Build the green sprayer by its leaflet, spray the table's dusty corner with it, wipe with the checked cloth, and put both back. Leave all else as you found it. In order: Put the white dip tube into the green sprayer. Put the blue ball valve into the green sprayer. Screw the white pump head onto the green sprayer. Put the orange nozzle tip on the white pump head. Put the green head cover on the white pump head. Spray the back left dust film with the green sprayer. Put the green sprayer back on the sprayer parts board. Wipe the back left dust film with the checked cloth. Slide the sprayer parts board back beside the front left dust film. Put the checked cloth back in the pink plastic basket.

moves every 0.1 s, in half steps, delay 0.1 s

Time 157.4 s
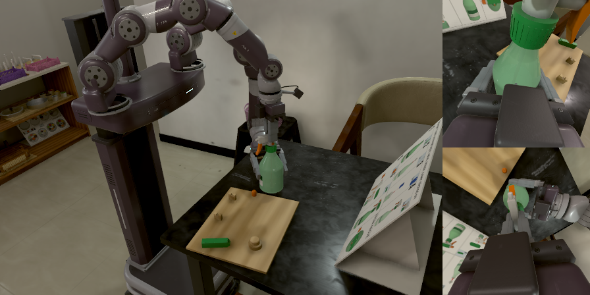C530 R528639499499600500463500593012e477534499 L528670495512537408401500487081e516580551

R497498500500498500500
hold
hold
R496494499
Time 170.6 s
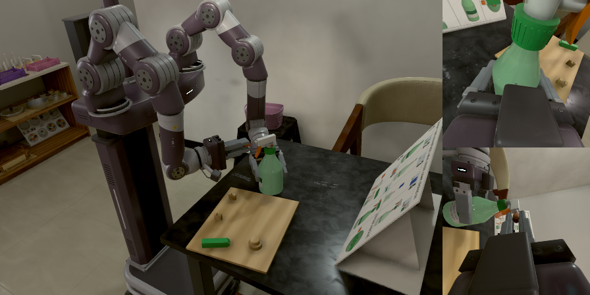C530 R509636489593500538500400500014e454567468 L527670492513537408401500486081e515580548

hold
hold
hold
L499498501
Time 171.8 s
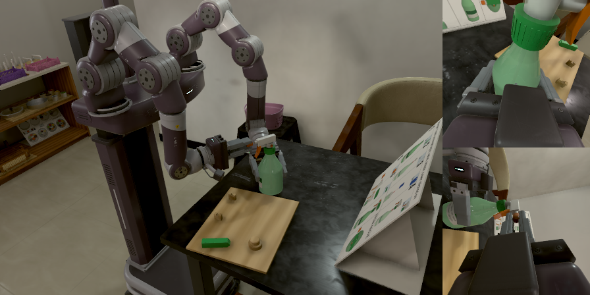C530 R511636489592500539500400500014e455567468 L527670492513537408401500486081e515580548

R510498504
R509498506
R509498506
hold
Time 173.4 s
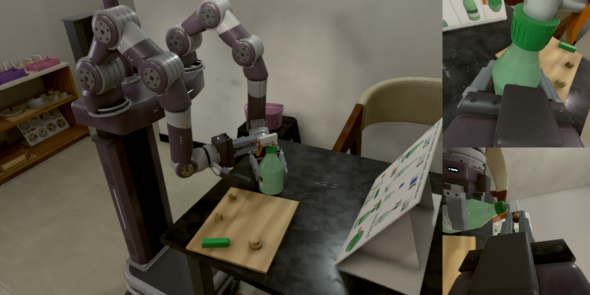C530 R515635491592499539499400500014e457567471 L528670493513537408401497485081e516580549

R520504511
hold
R510508504
R501508501
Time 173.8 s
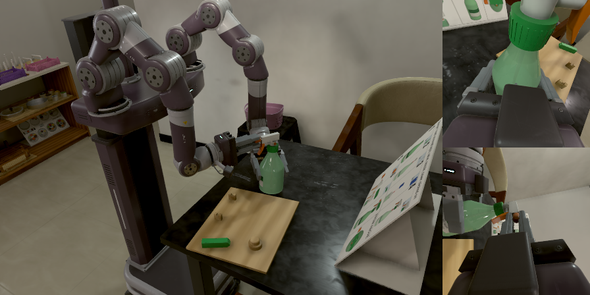C530 R517634492592498539498400499014e458567472 L528670493513537408401496484081e516580549

R496508499497500506500
R491508497
R490506496
R493504499 L493498499
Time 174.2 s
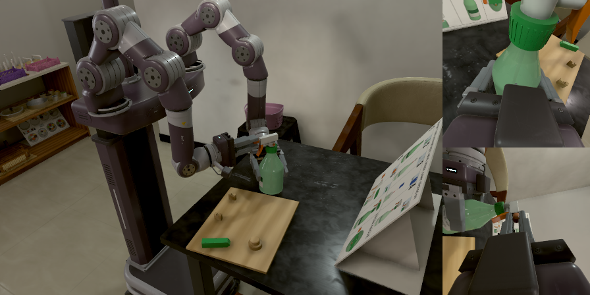C530 R515635491592499539499400500014e457567471 L528670493514538408401500485081e515579548

hold
hold
L494498500499502499500
R501502501 L493498499501502496500
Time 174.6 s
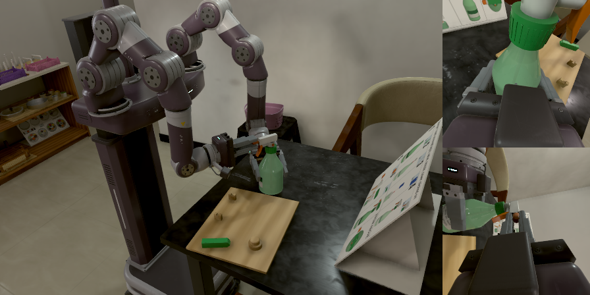C530 R515635491592500539500400500014e457567471 L527670493514537408401500485081e515579548

L493498499501500493500
R504500504 L493498499503500491500
L493500499503502489500
R507500504 L493500499503504489500
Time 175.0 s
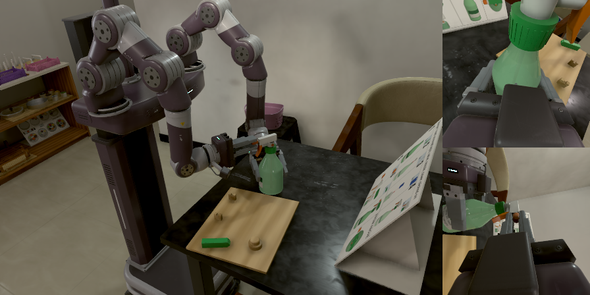C530 R514635491592500539500400500014e457567471 L527670493515538409401501484081e515579548

R509500503 L491500497504502487500
R511500503 L491500497503502486500
hold
L493500499503504489500
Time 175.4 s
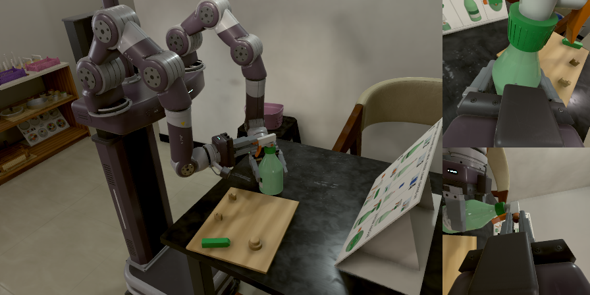C530 R515635491592500539500400500014e457567471 L527670492516539409401504484081e514579547

hold
hold
R504498501 L493498499499502493500
R500498500 L494496500497502497500
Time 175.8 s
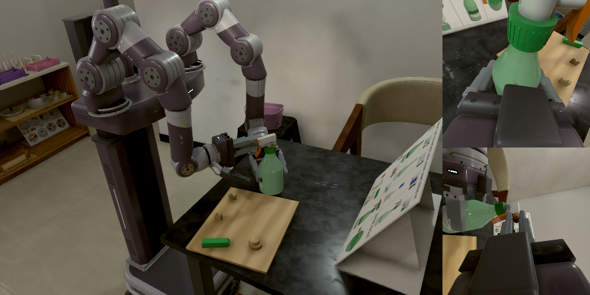C530 R515635491592500539500400500014e457567471 L527670492516540410401504485081e514578547

R496498499 L494496500496504499500
R493498499 L496494501494502503500
hold
hold
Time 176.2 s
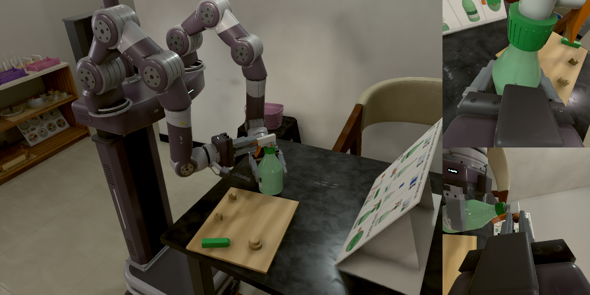C530 R514635491592501539501400500014e457566471 L527670492515539409401504486081e514579547

L501496501
hold
hold
L499496501499500501500
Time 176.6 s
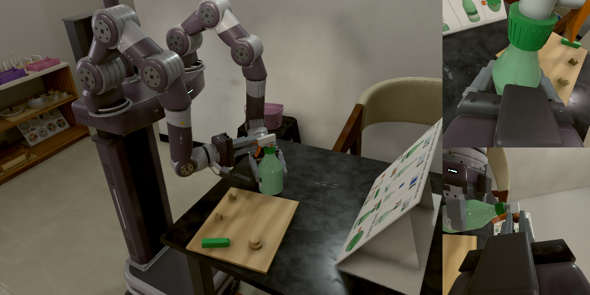C530 R514635491592501539501400501014e457566471 L527670492515538409401504486081e514579548

R497496500500500500518 L499496501499500499500
R499496501
hold
hold
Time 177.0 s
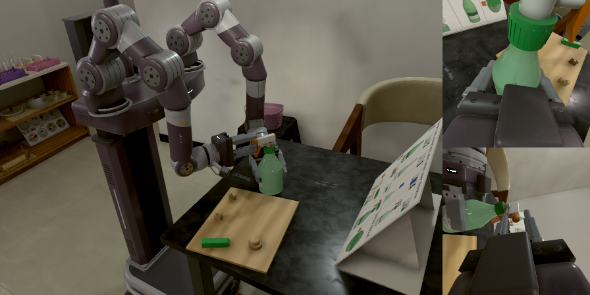C530 R514635491592501539501400500032e457566471 L527670493515538409401504486081e514579548

R496500499
R474500489
R456500476503504500500
R456510459513520510500
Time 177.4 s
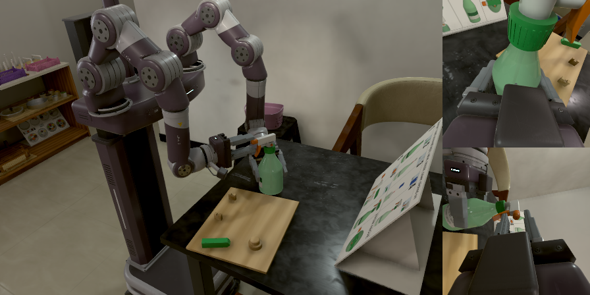C530 R511635490592501538501400501032e456566470 L527670493515538409401504486081e514579548

R467520448526538522500
R473530439534552528500
R474534432534558531500
R472540428534560534500
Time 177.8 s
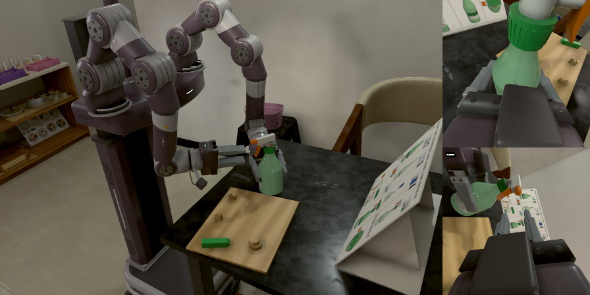C530 R504640478599511512513403480032e452566467 L527670492515538409401504486081e514579548

R468542427533562535500
R464542423527564535500
R461542423523562537500
R460544427529556542500
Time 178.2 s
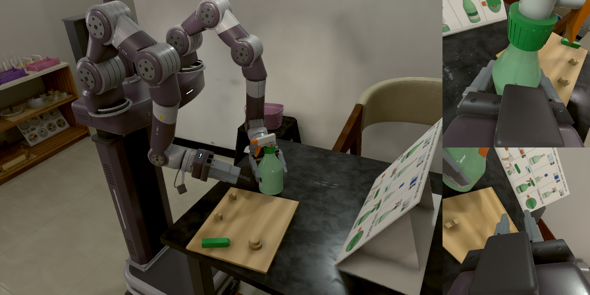C530 R498649463590536476521415452032e455562471 L527670492515538409401504486081e514579548

R461544434536550546500
R460542441541544549500
R460540449544540549500
R460536452546540548500
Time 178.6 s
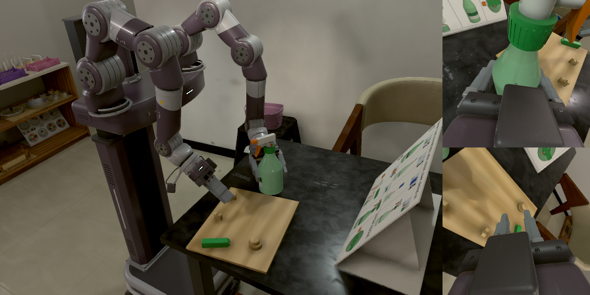C530 R490659449563569464524439424032e457551470 L527670492515538409401504486081e515579548

R461534454549540548500
R461532457549542548500
R460530458546542548500
R460526458543542548500
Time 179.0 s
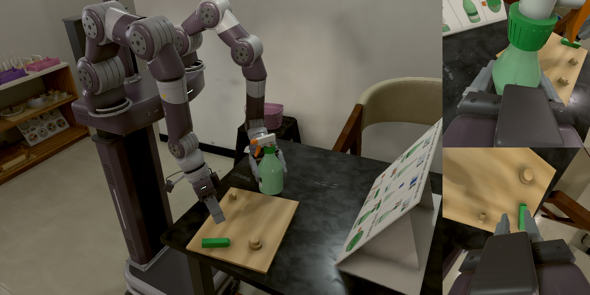C530 R483666440528594480513476404032e456544461 L527670492515538409401504486081e514579548

R463522461540540545500
R476512476527526529500
hold
hold
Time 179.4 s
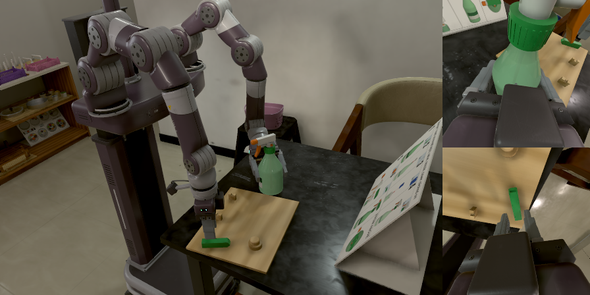C530 R477671433500600500494500400032e458548452 L527670492515538409401504486081e514579548

hold
hold
hold
R500500500
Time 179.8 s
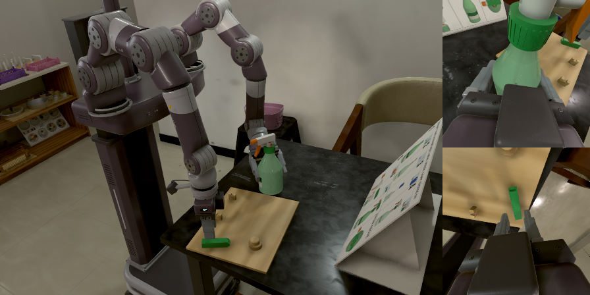C530 R477670434500600500494500400032e458548452 L527670492515538409401504486081e514579548

R500500500
hold
R500498500
hold
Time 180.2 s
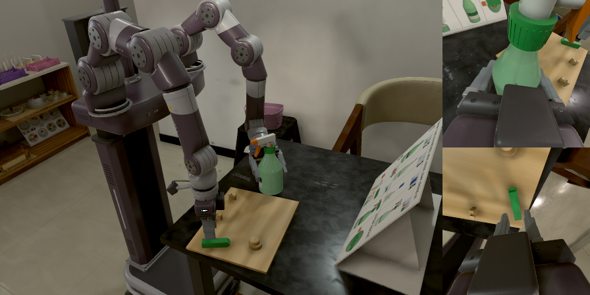C530 R477671433500600500494500400032e458548452 L527670492515538409401504486081e514579548

hold
R499514501
R500530500
R499534499
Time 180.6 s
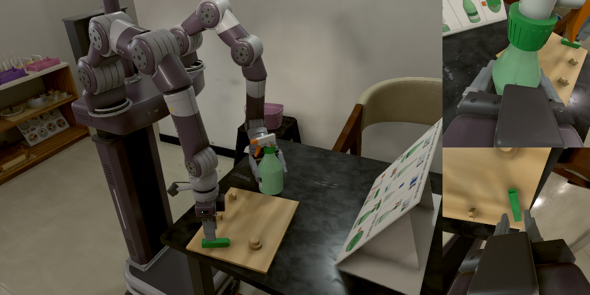C530 R477673433500600500494500400032e458549452 L527670492515538409401504486081e514579548

R499532499
R499530501
R499526501
R497514503
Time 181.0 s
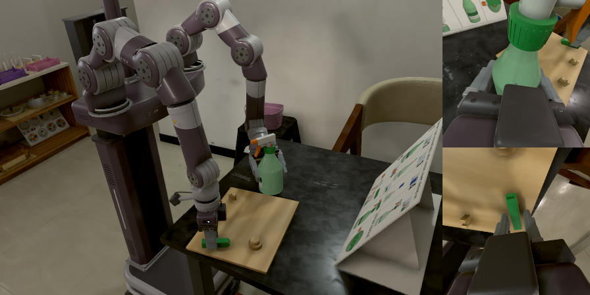C530 R477680433500600500494500400032e460556450 L527670492515538409401504486081e514579548

hold
R499498501
hold
R499498501500500500468
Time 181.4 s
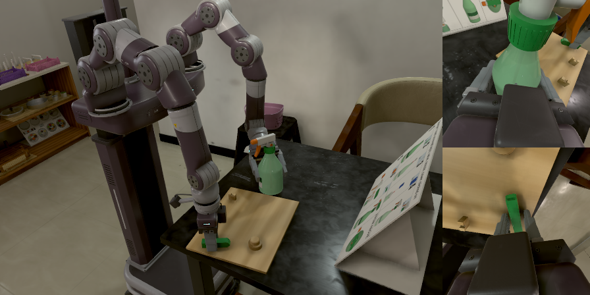C530 R477681433500600500494500400032e460558450 L527670492515538409401504486081e514579548

hold
hold
hold
hold
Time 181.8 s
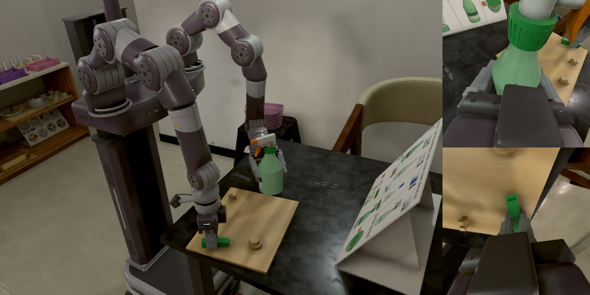C530 R477681433500600500494500400017e460558450 L527670492515538409401504486081e514579548

hold
hold
hold
hold
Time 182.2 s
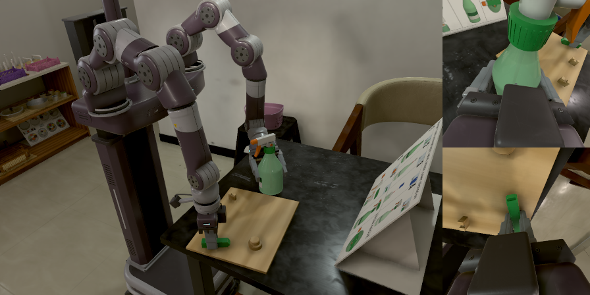C530 R477681433500600500494500400017e460558450 L527670492515538409401504486081e514579548

hold
R500472506
R507444513500498500500
R529428539500490500500
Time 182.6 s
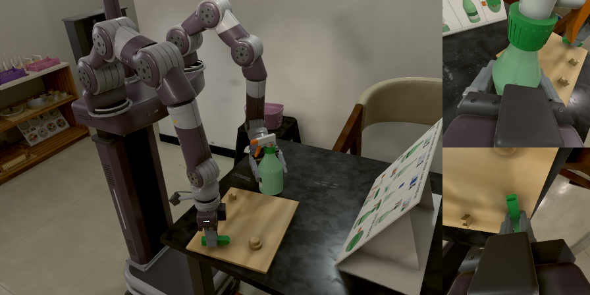C530 R478678434500600500494500400017e460556450 L527670492515538409401504486081e514579548

R552422567500482500500
R566418584500478500500
R570418588503476500500
R569418587503478500500
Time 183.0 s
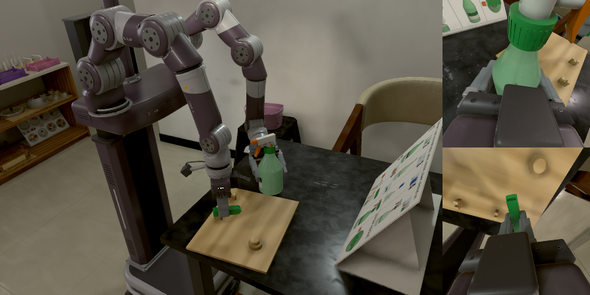C530 R489662447500600499506499400017e463542462 L527670492515538409401504486081e514579548

R567420586503478500500
R569418587503480500500
R569418587503480500500
R567418586503482500500
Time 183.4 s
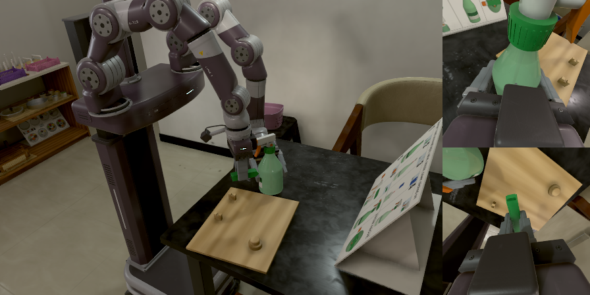C530 R504645465501600499521499402017e466531477 L527670492515538409401504486081e514579548

R570420588501482499500
R573434591501484499500
R576452594501484499500
R582474600503484500500
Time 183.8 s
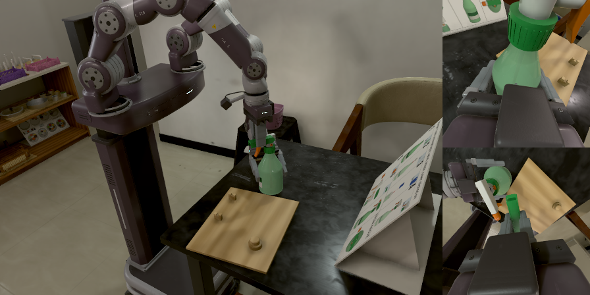C530 R519630483501600500533499406017e467525489 L527670493515538409401504486081e514579548

R579490597503484500500
R549498565501490499500
hold
hold
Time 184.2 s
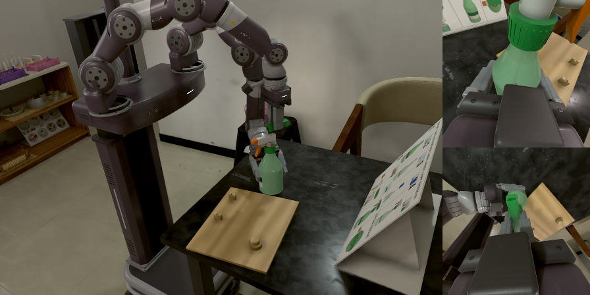C530 R532628499501600500542500409017e474531499 L527670493515538409401504486081e514579548

R496498499
R496500499497500500500
R486504497486500494500
R473510496474502489500
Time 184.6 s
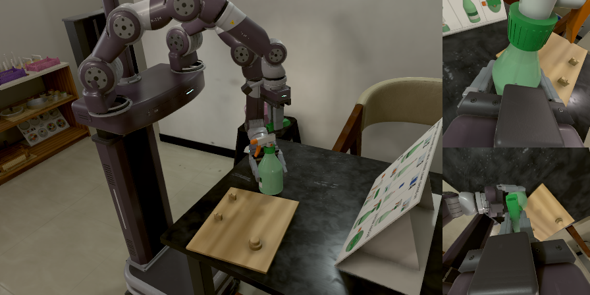C530 R532628499501600499541498409017e474531499 L527670493515538409401504486081e514579548

R465510496466502486500
R467510496467502488500
R480512497480500492500
R491512497
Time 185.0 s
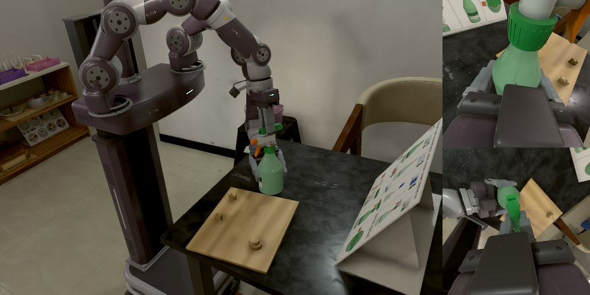C530 R526631498510597478539476411017e469528505 L527670493515538409401504486081e514579548

R499508493
R503502489
R501500493509500503500
R499500496518500507500
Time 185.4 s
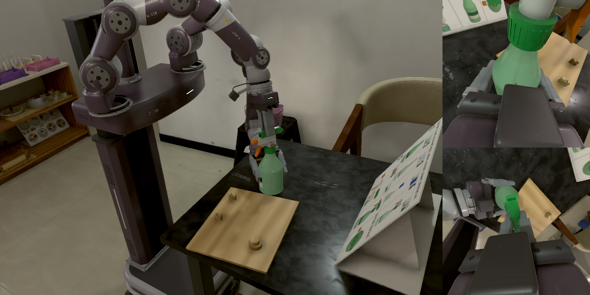C530 R526633497510597477539475411017e470529505 L527670493515538409401504485081e514579548

R497504497526500511500
R499506499530500512500
R499508501523500508500
R496508504513500501500
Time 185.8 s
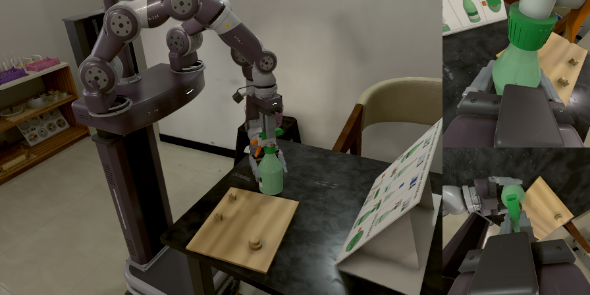C530 R526634497502600495540495409017e472530500 L527670493515538409401504486081e514579548

R496506504506500497500
R496500501
hold
hold
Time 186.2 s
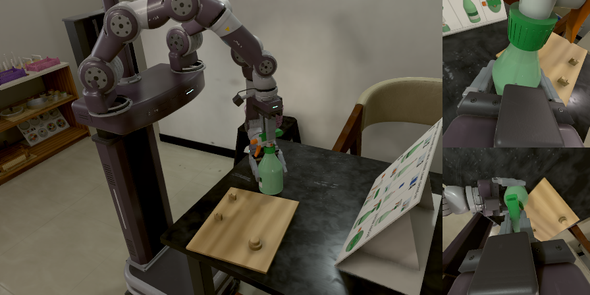C530 R526635497503600499540498409017e472531498 L527670493515538409401504486081e514579548

R497498500
hold
R493498499
R486500497501500501500
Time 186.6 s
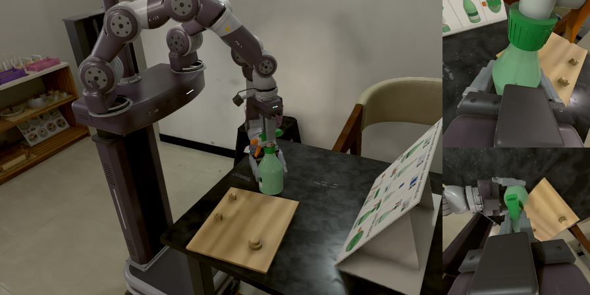C530 R526635497503600499540498409017e472531498 L527670493515538409401504486081e514579548

R484502496
R491508497
R496514499
R497518500
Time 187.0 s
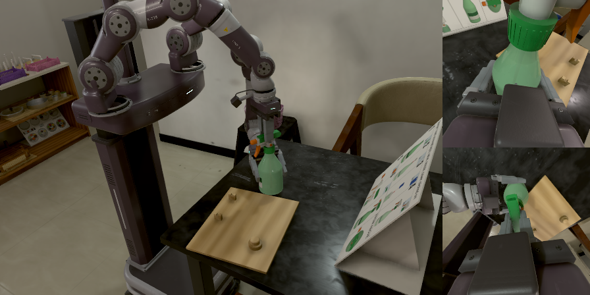C530 R524636496502600499540498408017e472531498 L527670493515538409401505486081e514579548

R496520501
hold
R494512503
R494500503
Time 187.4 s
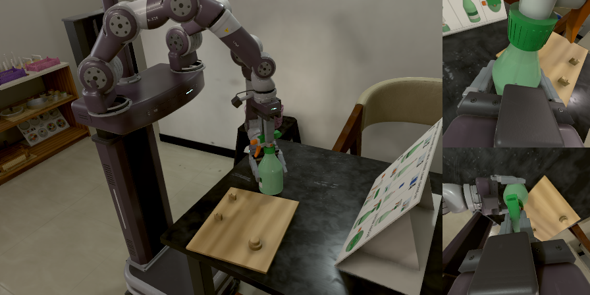C530 R525636496502600499540498408017e473531498 L527670493515538409401505486081e514579548

R494496503
R496494501
hold
hold
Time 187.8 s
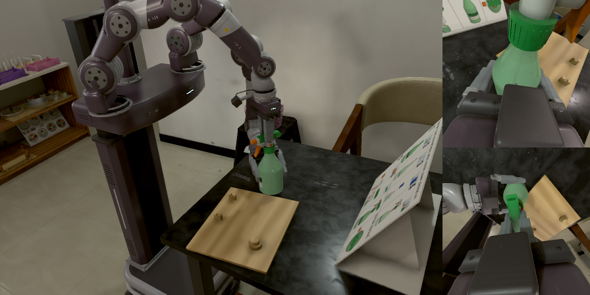C530 R524636497502600499540498408017e472531498 L527670493515538409401506486081e514579548

R497498500500500500500
hold
hold
hold
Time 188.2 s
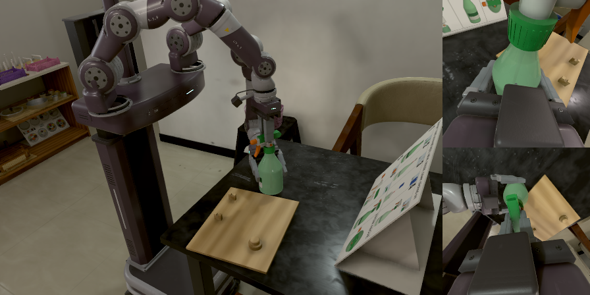C530 R524636497502600498540498408017e472531498 L527670493515538409401505486081e514579548

R497498500
hold
hold
hold
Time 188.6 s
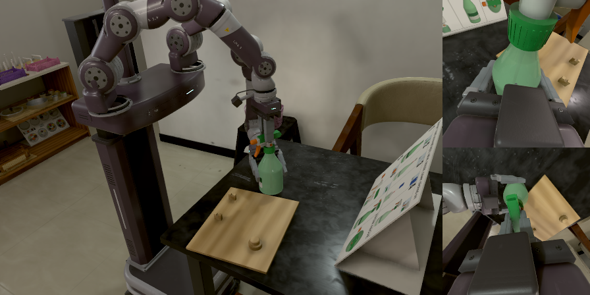C530 R524636497502600499540498408017e472531498 L527670493515538409401505486081e514579548

hold
R497498500500500500537
hold
hold
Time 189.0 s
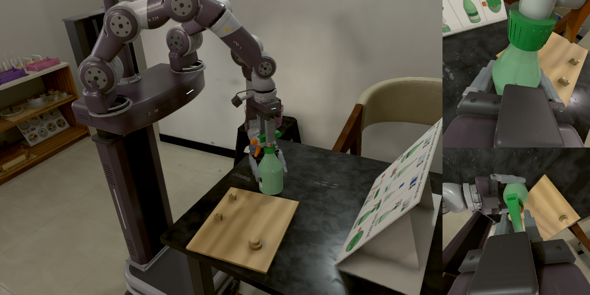C530 R524636497501600498540498408047e472531498 L527670493515538409401505486081e514579548

hold
R500510500501500499500
R506532503
R506548503
